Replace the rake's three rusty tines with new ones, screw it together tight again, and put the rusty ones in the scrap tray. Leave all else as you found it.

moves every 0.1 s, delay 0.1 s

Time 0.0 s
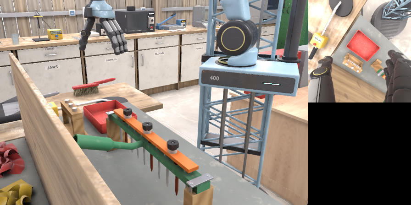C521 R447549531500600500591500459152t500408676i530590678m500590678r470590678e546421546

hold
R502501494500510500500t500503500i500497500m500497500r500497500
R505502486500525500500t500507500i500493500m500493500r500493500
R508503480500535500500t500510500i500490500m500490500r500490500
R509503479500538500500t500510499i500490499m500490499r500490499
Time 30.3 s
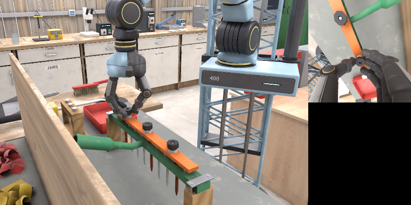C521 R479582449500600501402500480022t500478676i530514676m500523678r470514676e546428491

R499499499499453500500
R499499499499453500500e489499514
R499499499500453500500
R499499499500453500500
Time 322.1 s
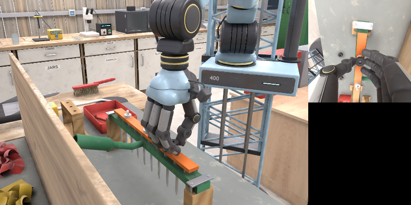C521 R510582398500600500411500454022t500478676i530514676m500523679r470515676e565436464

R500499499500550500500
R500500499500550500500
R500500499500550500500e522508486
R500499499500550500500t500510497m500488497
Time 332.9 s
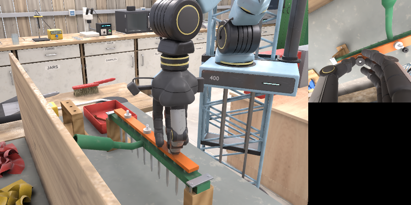C521 R510583397500600500498500600022t500478675i530514676m500523679r470514676e586444450

R501500501500547500500
R501500500500530500500
R501500501
hold
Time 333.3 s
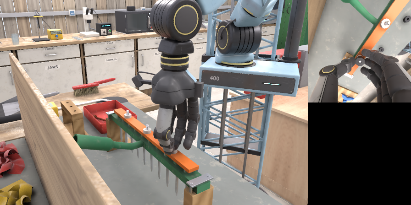C521 R510583397500600500550500587022t500478676i530514676m500523679r470514676e594449445

hold
R502500501500498500500t500505498m500494498
R501500501500497500500t500501500m500500501
R501500500500496500500t500499500i500501500m500501500r500501500
R501500500500494500500m500501500
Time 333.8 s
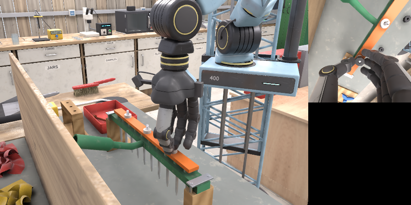C521 R510583397500600500548500588023t500476676i530514676m500523679r470514676e594449445

R501500500500485500500i500502500m500501499r500502500
R500500501500475500500t500499500i500502500m500501500r500502500
R500500501500464500500t500495499i500506500m500505499r500506500
R500500501500455500500t500491499i500512501m500507499r500511501
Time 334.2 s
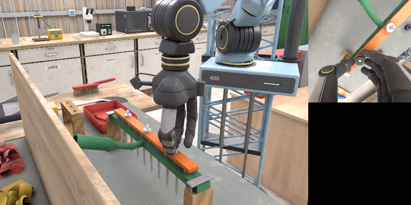C521 R510583397500600500529500596026t500475676i530515676m500524679r470516676e592447447

R500500500500451500500t500491500i500512502m500505500r500511502
R500499500500450500500t500496500m500502500
R500499500500450500500i500504501r500504501
R500499500500451500500t500501500i500502500r500502500
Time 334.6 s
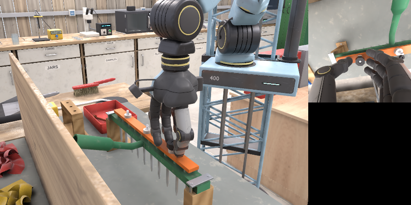C521 R510583397500600501462499593040t500467676i530527678m500530678r470527678e583442453

R499500500499451500500
R500500500500451500500i500501500r500501500
R500499501500451500500
R500500500500451500500
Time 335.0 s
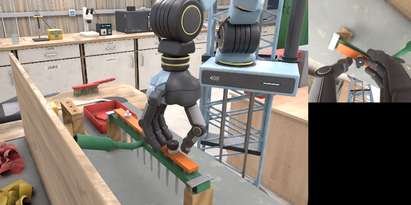C521 R510583397500600500411499545039t500468676i530529678m500530678r470529678e575438458

R499500500500451500500
R499500500500451500500e485496509
R500500500500460500500
R501500501500478500500
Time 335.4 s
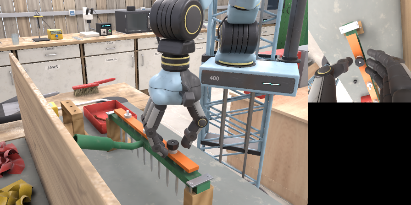C521 R510583397499600500403499475039t500468676i530529678m500530678r470529678e568436462

hold
R500499500
hold
Rt500503500i500497500m500496500r500498500
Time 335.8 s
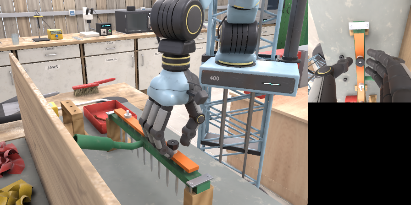C521 R510583397499600500410499456039t500468676i530529678m500530678r470529678e566436464

R500500501500502499500t500506500i500494500m500493500r500494500
R500500500500504500500t500509500i500491500m500490500r500491500
R500500500500504500500t500511500i500489500m500489500r500489500
R500500500500504500500t500510500i500495500m500499499r500496500
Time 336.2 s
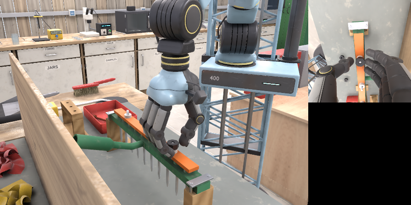C521 R510583397500600500409500459028t500473676i530524678m500524678r470524678e566436463

R500500500500504500500t500499500i500495500m500501499r500495500
R500500500500508500500t500504498i500499499m500494498r500499499
R500500500500517500500t500513495i500494498m500488497r500494498
R500500500500529500500t500523490i500490496m500483495r500490496
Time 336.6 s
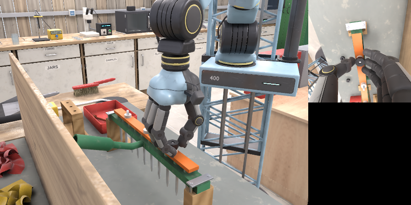C521 R510583397500600500406500466024t500476676i530517678m500524678r470517678e567436463

R500500500500540500500t500526488i500489496m500482494r500489496
R500500500500547500500m500480494
R499500500500549500500t500523490
R499500501500550500500m500478493
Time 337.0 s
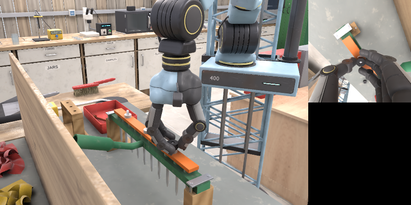C521 R511583397500600500402500518021t500481675i530506674m500525679r470507674e572437460

R499500501500551499500i500499500m500477493r500499500
R499500502500552499500i500499500r500499500e521510486
R499500502500552500500
R499500502500548500500
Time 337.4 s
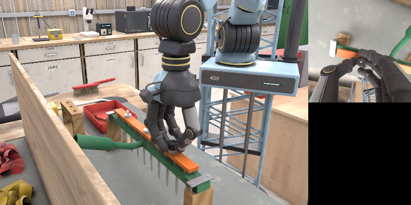C521 R510583397500600500438500579021t500481675i530505673m500526680r470505673e580441455

R500499500500487500500m500475491
Rt500521490
R496499501t500521491i500498500m500473491r500498500
hold
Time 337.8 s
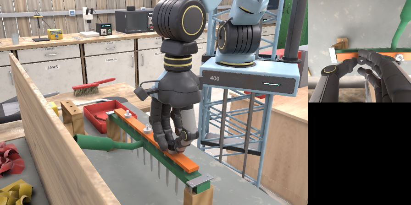C521 R512583397500600501449499586019t500483674i530505673m500526680r470505673e582442454

Ri500498499m500473490r500499500
R499500500500500500500t500518491m500477492
hold
Rt500519491i500499500m500476492
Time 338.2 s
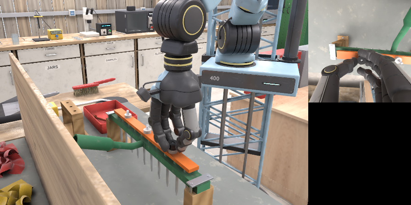C521 R512583397500600501446499584019t500484674i530503673m500526680r470503673e582441454

hold
R500500500500500500500
hold
hold
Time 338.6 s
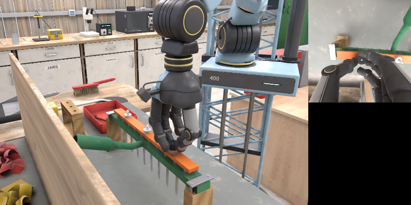C521 R512583397500600502447499585018t500484674i530503673m500526680r470503673e582441454

hold
Rt500515493m500478493
Rt500507498m500491498
Rt500499500i500501500m500500501
Rm500501500r500501500
Ri500501500r500502500
Rt500500499i500502500m500500499
Rt500498499i500503500m500502499r500503500
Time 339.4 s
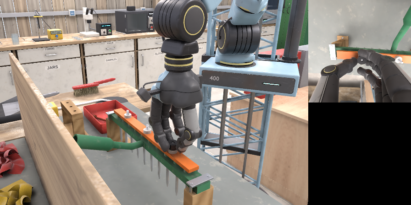C521 R512583397500600502446499584023t500482675i530504673m500528681r470505673e582441454

Rt500493500i500511502m500504499r500509502
Rt500487501i500523504m500506498r500518503
Rt500488501i500528504m500505498r500519503
Rt500492501i500523503m500501499r500515503
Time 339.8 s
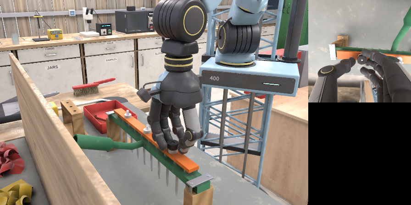C521 R512583397500600502446499584035t500474675i530519676m500533679r470517675e582441454

Ri500508502m500498500
R499499500i500499501m500497500r500504501
R497492500499498500500m500497500
R495482500498497500500i500497500m500497500
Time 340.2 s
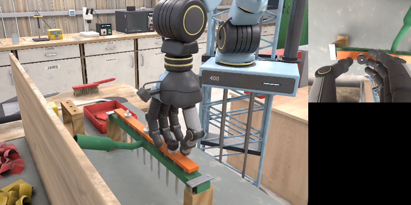C521 R512582397500600502446499584039t500469675i530532678m500532678r470528678e582441454

R499473504499484500500m500498500
R505470511500467500500r500501501
R511476520500455501500
R515484529500450501500r500501500
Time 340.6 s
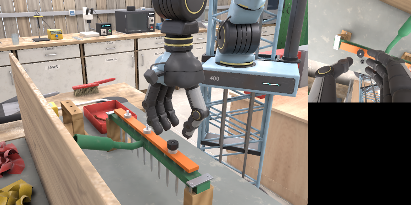C521 R512572400500600500422500562037t500469675i530530678m500530678r470529678e581435463

R518493533501449500500
R519499533501450500500
R516509529501452500500
R514518525500454500500
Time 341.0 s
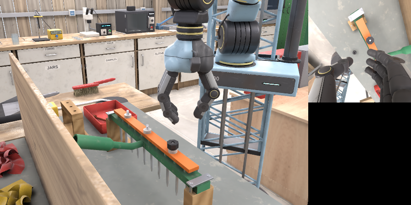C521 R520569413499600500400499493037t500469675i530530678m500530678r470530678e577426480

R511527520501462499500
R509536517501476499500
R508545514500488500500
R506551510
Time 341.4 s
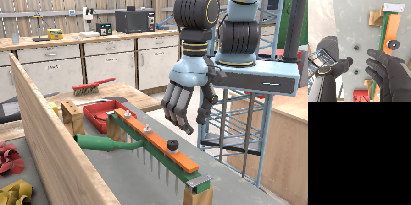C521 R524582421500600500414500449037t500469675i530530678m500530678r470530678e573425482

R504551507
R502550504
R501543502
R500532501
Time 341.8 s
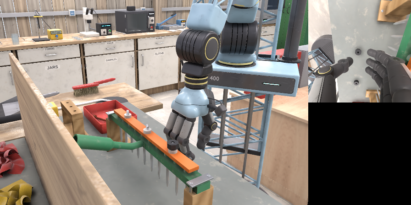C521 R526604424500600500415500447037t500469675i530530678m500530678r470530678e567433468

R500519501
R500508501
hold
hold
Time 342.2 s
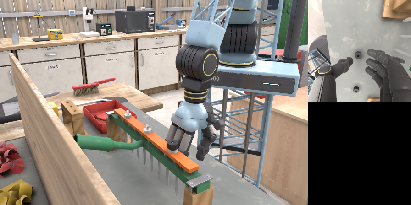C521 R526611424500600500415499448037t500469675i530530678m500530678r470530678e563438462

hold
hold
R502506500500505500500
R503513501500510500500
R503518501500508500500
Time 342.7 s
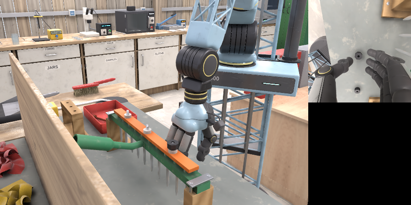C521 R527612425500600500412499452037t500469675i530530678m500530678r470530678e563438461

R502517501500504500500
R501515501
R500512500
R500507500
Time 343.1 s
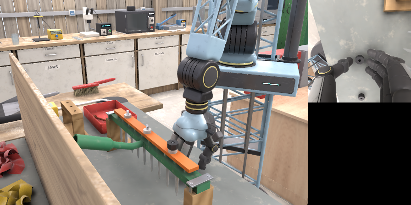C521 R527619425499600500410500457037t500469675i530530678m500530678r470530678e560442456

R500502500
R500500500
hold
Rt500501501i500498500m500498500r500498500
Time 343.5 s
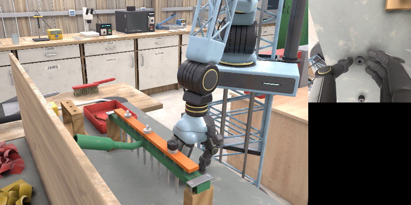C521 R527620425499600500410499457037t500469675i530530678m500530678r470530678e559443455

Rt500504501i500495500m500494500r500495500
Rt500508500i500492500m500491500r500492500
Rt500510500i500490500m500489500r500490500
Rt500506500i500495500m500494500r500495500
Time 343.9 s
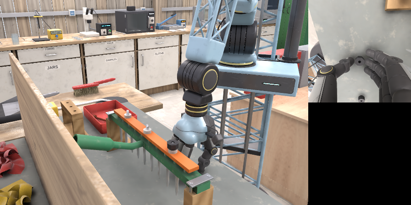C521 R527620425500600500410499457026t500474676i530524678m500523678r470524678e559444455

Rt500499500i500495500m500500499r500495500
Rt500503499i500499500m500496499r500500499
Rt500508497i500498499m500494498r500498499
Rt500513495i500496498m500492497r500497498
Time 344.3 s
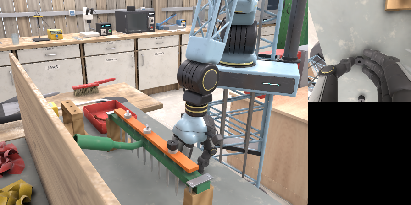C521 R527620425500600500410499457024t500475676i530519678m500522679r470519677e559443455

Rm500491497r500496499
R500498500t500510497m500489497
R500489500
R500478500m500487496e516487513
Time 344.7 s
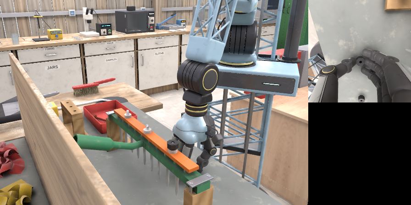C521 R527620425500600500410500457022t500479675i530515676m500524679r470515676e559443455

R500464500i500499500m500486496r500499500e523480522
R500456500500497500500e523476529
R500458501500484500500e515477532
R500465501501469500500e505481532
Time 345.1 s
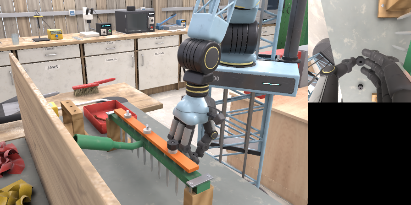C521 R527604425500600499412499453021t500479675i530514676m500524679r470514676e567435464

R499469500501456500500e497484532
R498469500501449500500
R498470500500448500500
R497472500500449500500
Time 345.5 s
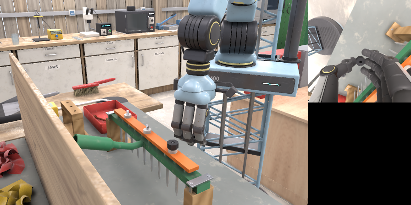C521 R527591425500600500458500409021t500479675i530514676m500524679r470514676e567428478

R496474500501451500500
R495475500501454500500
R493476499500455500500
R491477499500456500500
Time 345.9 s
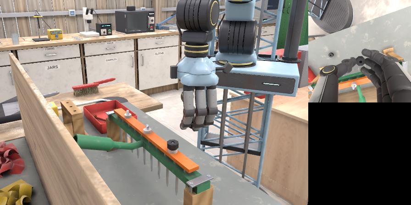C521 R525580425500600500526500404021t500479675i530514676m500524679r470514676e564424489

R490478499500456500500i500499500m500485496
R487481498500458500500
R484483498500459500500
R483487499501459500500
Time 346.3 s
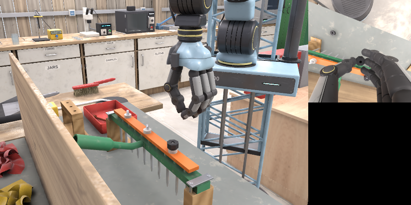C521 R520571424500600499578499438021t500479675i530513676m500524680r470514676e563422496

R481490498501459500500
R479494497500460500500
R477497497500460500500
R478500498500460501500
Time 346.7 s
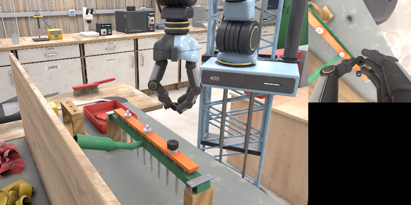C521 R512567423501600500600499492021t500479675i530513676m500524680r470514676e559422498

R478501497500460501500
R478503498500459500500
R477505497500458500500
R479508498500461500500m500485495r500499500
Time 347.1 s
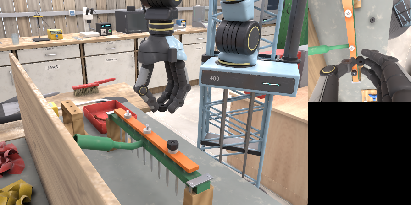C521 R503568422501600500587499549021t500479675i530513676m500524680r470514676e552424496

R484511498500472501500
R489513499500482501500
R495509500499490500500e487504500
R498503500e492502503
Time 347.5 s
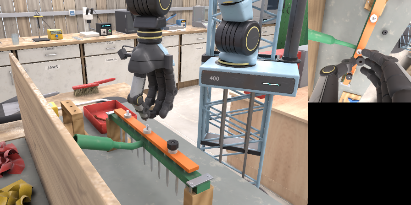C521 R497573421500600501563499578021t500479675i530513676m500524680r470513676e544427495

Re497500502
hold
hold
R499502501
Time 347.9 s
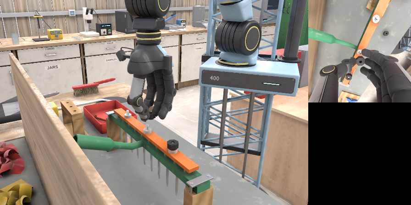C521 R496573421500600500562500579021t500479675i530513676m500524680r470513676e542427495

R498504502
R498505502
R497504502t500507498m500484494
R497504502
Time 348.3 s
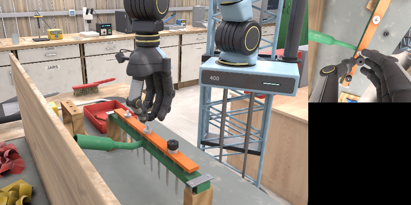C521 R496575422500600500562500579021t500479675i530513676m500524680r470513676e541428495

R498505502e493503502
R498505502e491503503
R498505501e491503503
R499505500e491503501
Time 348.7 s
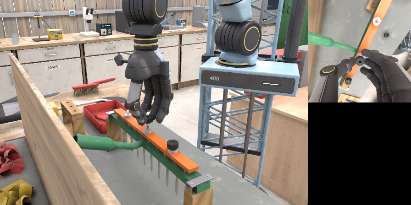C521 R494577423500600500562500579021t500478676i530513676m500523679r470513676e538429496

R500506500e492503501
R500506500e492503501
R500506501e492504501
R500499500e502500499
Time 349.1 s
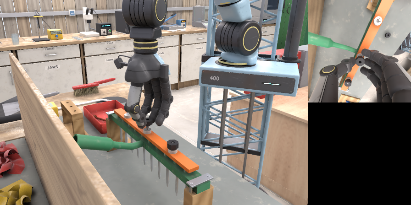C521 R494579422500600500562500579021t500478676i530513676m500522678r470513676e535430496

hold
hold
hold
hold
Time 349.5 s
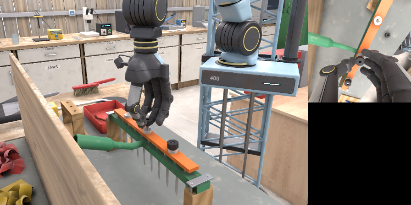C521 R494578423500600500562500579021t500478676i530513676m500522679r470513676e536430496

R500500501
R500499500
R502494499
R504489497e502497506
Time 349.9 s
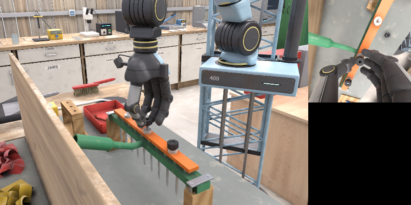C521 R494578423500600500562500579021t500478676i530513676m500522679r470513676e536429496

R505487497e501497508
R503489498e500498507
hold
R501498499
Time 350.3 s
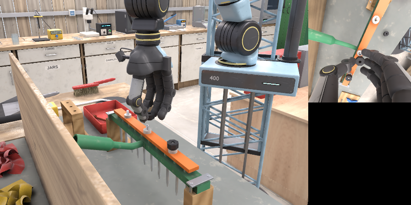C521 R496573421500600500562500579021t500478676i530513676m500522679r470513676e537428499

hold
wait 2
R499502501
R498504502e492503502
R497505503e489503504
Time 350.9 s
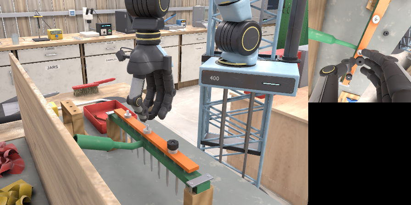C521 R496573421500600500562500579021t500478676i530513676m500522679r470513676e537428499

R497505503e491503503
R497505502e494503500
R499505501e496503499
R498505502
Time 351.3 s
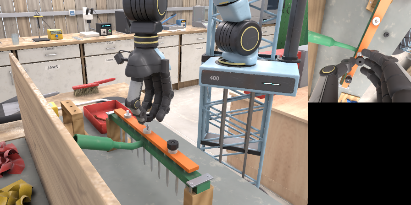C521 R495576422500600500562500579021t500478676i530513676m500522679r470513676e533429500

R499505502
R499506501
R500506500e492504500
R500506500e490504502
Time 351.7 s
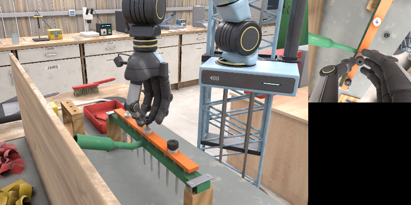C521 R494578423500600500562500579021t500478676i530513676m500522679r470513676e532430500

R500506500e491504502
R500505500e494503499
R500505500e496502498
Re498501499
